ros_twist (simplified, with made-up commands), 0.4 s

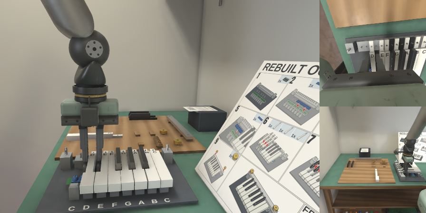R 142 -312 50, 0 0 -100, -2 -100 0, 18. Base. Camera -345 -347 262, 95 -22 -21, -21 -98 4

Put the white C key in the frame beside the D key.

twist: {linear: {x: 0.122, y: -0.017, z: 0.075}, angular: {x: 0.02, y: 0.00, z: -0.63}}
gripper: {position: 0.026}
cmd_vel: {linear: {x: 0.000, y: 0.000}, angular: {z: 0.000}}
